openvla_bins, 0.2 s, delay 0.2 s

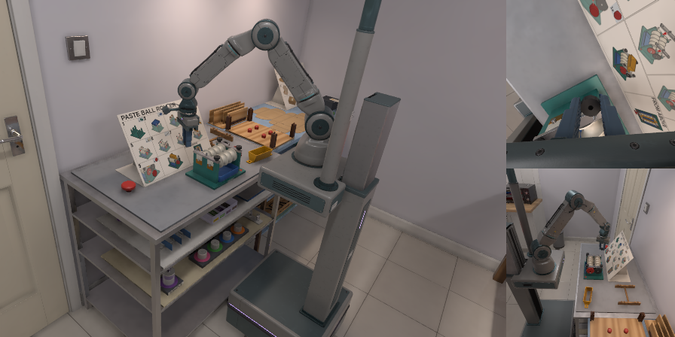R -273 -108 1431, -12 87 48, -51 -47 73, 24. Base. Camera 804, 12 -87 -48

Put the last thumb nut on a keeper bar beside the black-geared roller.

134 127 132 136 72 97 3 128 128 128
